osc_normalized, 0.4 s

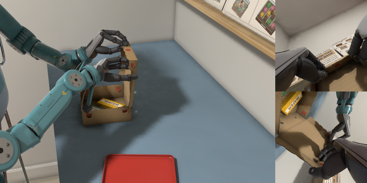R 544 -104 998, 99 -6 -12, 8 99 12, 36, tips 23 20 125, 21 71 125, 4 72 125. L 555 32 1032, 94 -33 -10, -11 -3 -99, 0, tips 15 -39 124, 21 -48 125, 5 -50 125. Base. Camera 291 -1071 1475, 24 84 -48, 96 -27 0

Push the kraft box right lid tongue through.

[0.000, 0.006, -0.002, 0.008, -0.002, -0.005, 0.25, 0.007, 0.005, -0.007, 0.000, 0.000, 0.000, 0.000, 0.000, 0.000, 0.000, 0.000, 0.000, 0.000, 0.000, 0.000, 1.00, 0.000, 0.000, 0.000, 0.000, 0.000, 0.000, 0.000, 0.000, 0.000, 0.000, 0.000, 0.000]
